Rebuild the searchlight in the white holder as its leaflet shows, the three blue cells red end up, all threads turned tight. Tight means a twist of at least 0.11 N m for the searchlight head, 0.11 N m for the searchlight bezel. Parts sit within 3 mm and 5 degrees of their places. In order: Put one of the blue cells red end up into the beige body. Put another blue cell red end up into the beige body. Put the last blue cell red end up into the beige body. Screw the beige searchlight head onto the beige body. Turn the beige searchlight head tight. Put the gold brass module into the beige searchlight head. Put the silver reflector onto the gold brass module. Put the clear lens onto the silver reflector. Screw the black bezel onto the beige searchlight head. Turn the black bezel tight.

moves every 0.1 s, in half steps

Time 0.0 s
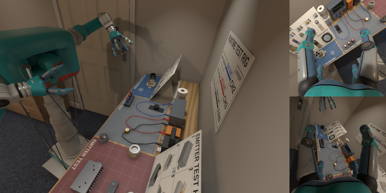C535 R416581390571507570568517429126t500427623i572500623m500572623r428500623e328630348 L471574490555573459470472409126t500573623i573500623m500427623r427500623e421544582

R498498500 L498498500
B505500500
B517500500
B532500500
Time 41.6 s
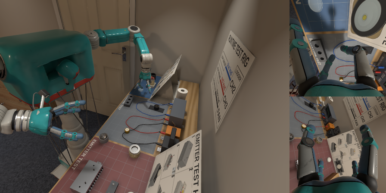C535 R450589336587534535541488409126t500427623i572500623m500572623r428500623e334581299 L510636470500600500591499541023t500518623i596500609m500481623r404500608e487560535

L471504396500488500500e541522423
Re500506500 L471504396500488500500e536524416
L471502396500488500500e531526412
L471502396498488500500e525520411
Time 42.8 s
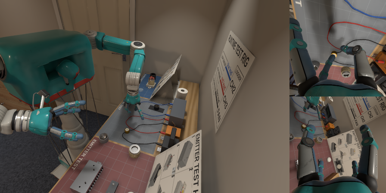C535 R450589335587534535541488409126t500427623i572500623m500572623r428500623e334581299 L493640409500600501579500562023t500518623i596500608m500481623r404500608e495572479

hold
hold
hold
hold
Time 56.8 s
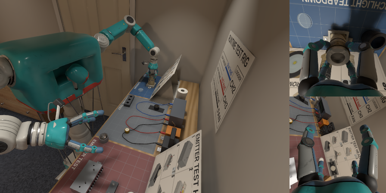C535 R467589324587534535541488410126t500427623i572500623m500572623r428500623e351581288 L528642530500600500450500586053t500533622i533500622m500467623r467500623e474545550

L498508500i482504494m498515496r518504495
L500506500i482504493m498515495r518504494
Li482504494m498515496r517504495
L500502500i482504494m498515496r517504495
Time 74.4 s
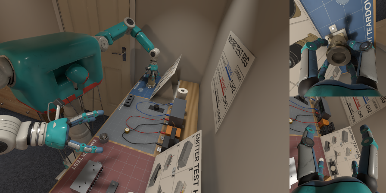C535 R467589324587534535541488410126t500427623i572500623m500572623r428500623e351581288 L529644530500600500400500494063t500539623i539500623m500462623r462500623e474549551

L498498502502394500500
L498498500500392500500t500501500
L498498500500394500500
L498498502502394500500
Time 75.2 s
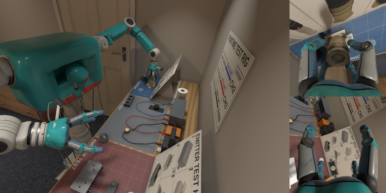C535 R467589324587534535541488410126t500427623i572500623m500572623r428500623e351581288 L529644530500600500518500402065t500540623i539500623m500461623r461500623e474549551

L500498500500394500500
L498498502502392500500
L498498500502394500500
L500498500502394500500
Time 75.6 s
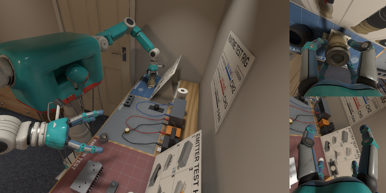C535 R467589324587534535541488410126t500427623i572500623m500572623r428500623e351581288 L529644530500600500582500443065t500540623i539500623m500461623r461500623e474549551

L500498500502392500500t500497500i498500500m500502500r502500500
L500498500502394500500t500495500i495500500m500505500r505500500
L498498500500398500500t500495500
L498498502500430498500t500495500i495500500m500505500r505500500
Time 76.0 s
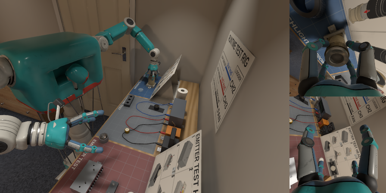C535 R467589324587534535541488410126t500427623i572500623m500572623r428500623e351581288 L529644530500600500599500515058t500535623i536500623m500464623r465500623e474549551

L500496502500470500500t500498500i498500500m500501500r502500500
L500496500t500497499i494500499m500506499r505500499
Lt500492498i487500497m500513497r512500497
L500498500500504498500t500487496i480500494m500521494r520500494
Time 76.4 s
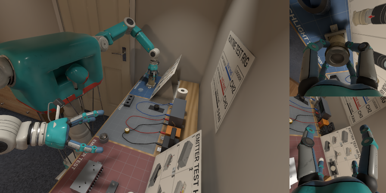C535 R467589324587534535541488410126t500427623i572500623m500572623r428500623e351581288 L529644530500600500598500521054t500533623i534500623m500465623r467500623e474548551

L500498500500536498500t500487496i480500494r519500494
L500496498500580500500i480500493m500520493
L500496498500604500500
L500496498498610500500
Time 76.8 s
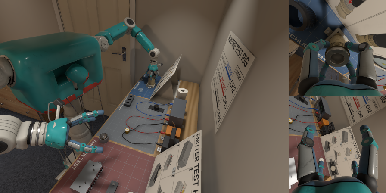C535 R467589324587534535541488410126t500427623i572500623m500572623r428500623e351581288 L529644529500600501593500463052t500532623i533500623m500466623r467500623e474549551

L500496500498610500500m500519494
L502498500498610500500
L500496500498612500500
L500496500498612498500
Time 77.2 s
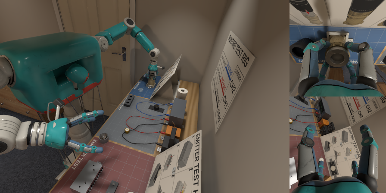C535 R467589324587534535541488410126t500427623i572500623m500572623r428500623e351581288 L528644529500600500536500407052t500532623i533500623m500466623r467500623e474549551

L500498498498610498500
L500496500498610500500
L500496500498610500500
L500498500498612500500
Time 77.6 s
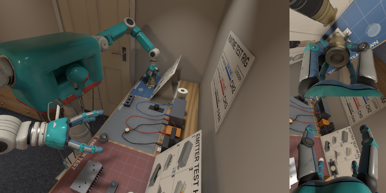C535 R467589324587534535541488410126t500427623i572500623m500572623r428500623e351581288 L528645529500600500467500406052t500532623i533500623m500466623r467500623e474549551

L500498500498612500500
L502496500498608500500
L502498500498574500500
L500498500500534500500i483500494
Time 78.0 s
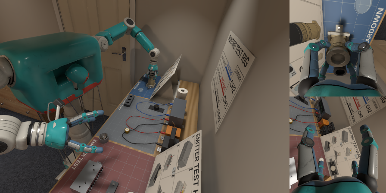C535 R467589324587534535541488410126t500427623i572500623m500572623r428500623e351581288 L529644529500600500413500451052t500533623i532500622m500467623r466500623e474549551

Li484500495r521500493
hold
Lt500489497i486500496m500515496r518500495
Lt500495499i494500499m500507499r508500499
Lt500501500i501500500m500499500r499500500
Lt500502500i502500500m500498500r498500500
L500498502t500503500i503500500m500497500r497500500
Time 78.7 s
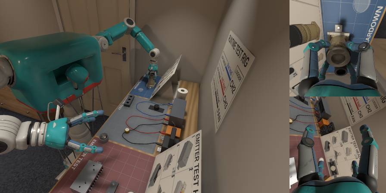C535 R467589324587534535541488410126t500427623i572500623m500572623r428500623e351581288 L528644529500600500412500452056t500535623i533500623m500465623r464500623e474549551

Lt500503500i504500500m500496500r497500500
Lt500503500r497500500
Lr498500500
Lt500502500i503500500
Lm500499500
Lm500499500
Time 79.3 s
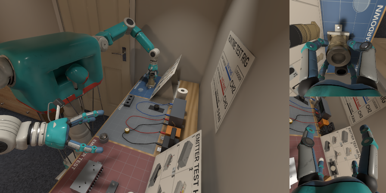C535 R467589324587534535541488410126t500427623i572500623m500572623r428500623e351581288 L529644529500600500412500453065t500539623i539500623m500461623r461500623e474549551

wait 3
L500496500
L500480500i501500501
L498460500t500498500i498500501m500502500r503500500
L495436487500498498500t500490500i490500500m500510500r511500500
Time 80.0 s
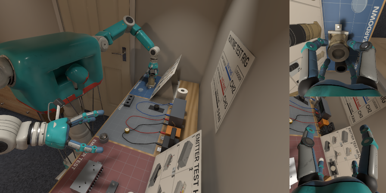C535 R467589324587534535541488410126t500427623i572500623m500572623r428500623e351581288 L528639529500600500412500453063t500538623i538500623m500462623r462500623e473546550

L490420469500494500500t500496499i495500499m500505499r505500499
L482440441500490500500t500499500i498500500m500501500r502500500
L474474411500488500500t500496500i495500500m500505500r504500500
L469498397500488500500t500495499i494500499m500506499r507500499
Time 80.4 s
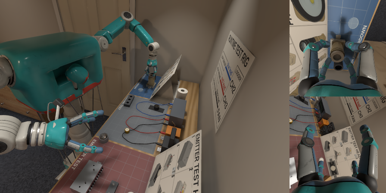C535 R467589324587534535541488410126t500427623i572500623m500572623r428500623e351581288 L524629514500600501415501447051t500532623i532500623m500467623r468500623e472538549

L468504393500488500500t500499500i499500500m500501500r502500500
L468506393500488500500t500498500i497500500m500502500r503500500
L468508393500488500500t500494499i490500498m500509498r509500498e542582495
L468508391500486500500t500499500i500500501m500500501r501500500e551590482
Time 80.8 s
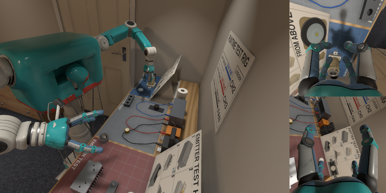C535 R467589324587534535541488409126t500427623i572500623m500572623r428500623e351581288 L517632491501600501421501439041t500528622i526500622m500473622r474500622e478553549

L468506391500486500500t500495499i493500498m500507498r508500498
L468508393498488500500t500502501i504500501m500497501r496500501
L468508393498488500500t500501501
L468508393500488500500
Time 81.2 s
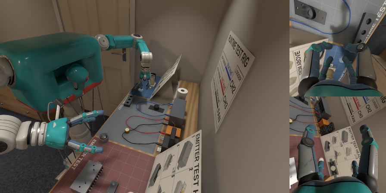C535 R467589324587534535541488409126t500427623i572500623m500572623r428500623e351581288 L510634468501600500427500432042t500528623i527500623m500472622r473500623e490573540

L468506393500488500500
L466506392500488500500
L465506394500488500500
L467508395500488500500
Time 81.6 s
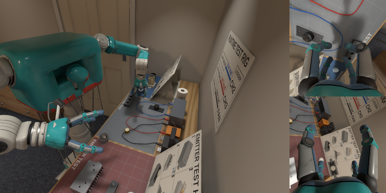C535 R467589324587534535541488409126t500427623i572500623m500572623r428500623e351581288 L502636445500600500433500425043t500529623i528500623m500472623r472500623e501588519

L467508395500488500500
L466508392500486500500e528520387
L468506393500486500500e522506388
L467506395498488500500
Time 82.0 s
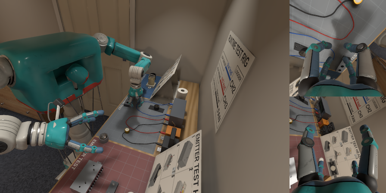C535 R467589324587534535541488409126t500427623i572500623m500572623r428500623e351581288 L496638424500600501440501420043t500529623i529500623m500472623r472500623e507593494

L465508394498488500500e503508390
L467508395500488500500e501492390
L467508395500488498500
L473528408498488498500
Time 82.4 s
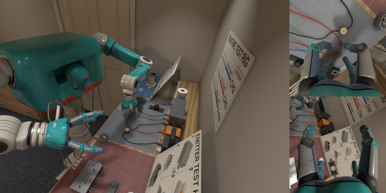C535 R467589324587534535541488409126t500427623i572500623m500572623r428500623e351581288 L488641399500600501449501414043t500529623i529500623m500472623r472500623e506593470

L476552429498488500500
L486556460498492500500
L493548486498496500500
L498530498
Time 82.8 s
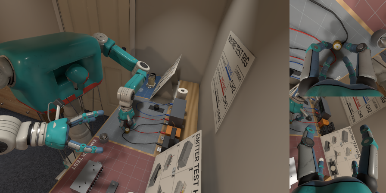C535 R467589324587534535541488410126t500427623i572500623m500572623r428500623e351581288 L485652391500600501453501411043t500529623i529500623m500471623r471500623e501599461

L500510502
hold
hold
L500516502
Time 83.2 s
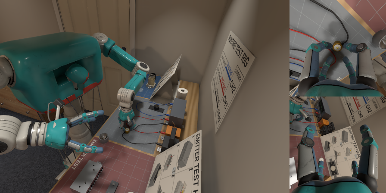C535 R467589324587534535541488410126t500427623i572500623m500572623r428500623e351581288 L486653391500600500453500412043t500529623i529500623m500471623r471500623e501599461

L501532504t500496500i496500500m500503500r504500500
L499536504t500488500i488500500m500511500r512500500
L500530502
L500518500t500497499i496500499m500504499r504500499
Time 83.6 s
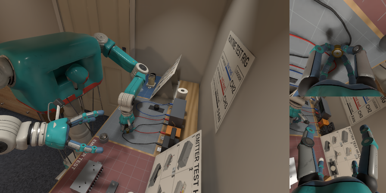C535 R467589324587534535541488410126t500427623i572500623m500572623r428500623e351581288 L486660392500600500453500412028t500520623i521500623m500478623r479500623e500602462

Lt500495497i492500496m500508496r508500496
L498500502t500492496i488500494m500513494r513500494
hold
Lr512500495
hold
L498494500
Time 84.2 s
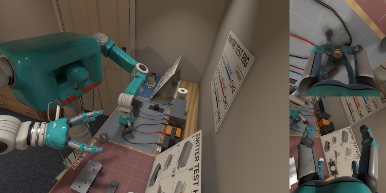C535 R467589324587534535541488410126t500427623i572500623m500572623r428500623e351581288 L486661392500600500453500412025t500518622i519500622m500480622r480500622e499603462

L498476500500498500500
L500452502500496500500
L501424504500492500500
L503404513500490500500
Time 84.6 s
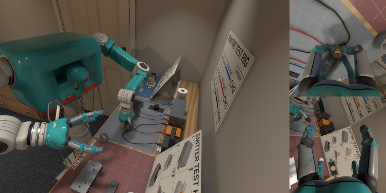C535 R467589324587534535541488410126t500427623i572500623m500572623r428500623e351581288 L486652392500600500456500410025t500518622i519500622m500480622r480500622e501599462

L512410541500488500500
L521432574500486500500e525480567
L526458596500486500500e519492592
L528478606502488500500e514492605
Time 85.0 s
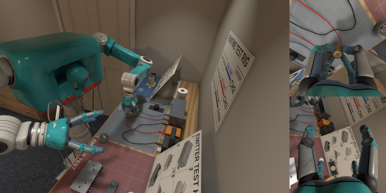C535 R467589324587534535541488410126t500427623i572500623m500572623r428500623e351581288 L490638406500600499465500406025t500518622i519500622m500480622r480500622e507594475

L530486609502488500500e507490610
L530486609500486500500
L532486607500486500500
L532486609502488500500
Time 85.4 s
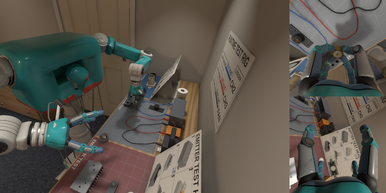C535 R467589324587534535541488410126t500427623i572500623m500572623r428500623e351581288 L497635429501600500474500403025t500518622i519500622m500480622r480500622e507590500

L530486609502488500500
L530486609500486500500
L530486609500486500500
L530486609500486500500
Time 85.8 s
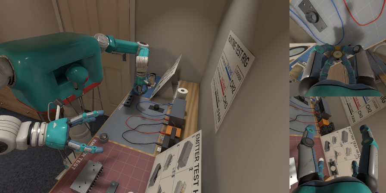C535 R467589324587534535541488410126t500427623i572500623m500572623r428500623e351581288 L504633452501600500484500401025t500518622i519500622m500480622r480500622e501581524

L530486607500488502500
L532486609500488502500
L532486609502486500500
L530486609502486500500
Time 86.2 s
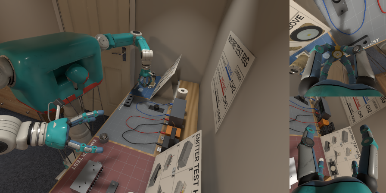C535 R467589324587534535541488410126t500427623i572500623m500572623r428500623e351581288 L511630473500600500492500400025t500518622i519500622m500480622r480500622e488565543

L530486609500486500500
L532486609500486500500
L532486609500486500500
L530486609500486500500
